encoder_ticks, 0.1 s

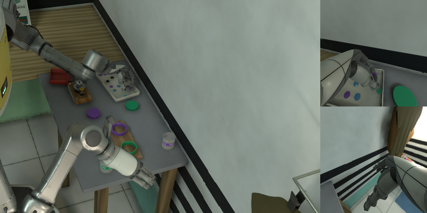R joints 17 37 -26 136 9 -97 94, 570 -241 1014, 32 38 -87, 77 -64 0, 104, tips 9 -10 133, 25 112 135, 7 113 135, -11 113 131. L joints -1 45 -29 112 -6 -61 116, 568 384 831, 46 -31 -83, -56 -83 0, 1, tips 17 -37 123, 19 -62 124, 7 -47 71, -11 -44 63. Torso joints 788. Camera 455 -1177 2162, 12 73 -67, 99 -6 12
2242,2468,1752,3593,2151,946,3121,104,9,-10,133,25,112,135,7,113,135,-11,113,131,2034,2560,1724,3320,1974,1351,3366,1,17,-37,123,19,-62,124,7,-47,71,-11,-44,63,788

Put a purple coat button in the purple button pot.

2243,2468,1752,3594,2151,945,3121,104,9,-10,133,25,112,135,7,113,135,-11,113,131,2041,2580,1724,3351,1995,1325,3367,0,18,-43,120,20,-57,121,7,-48,70,-11,-45,62,787
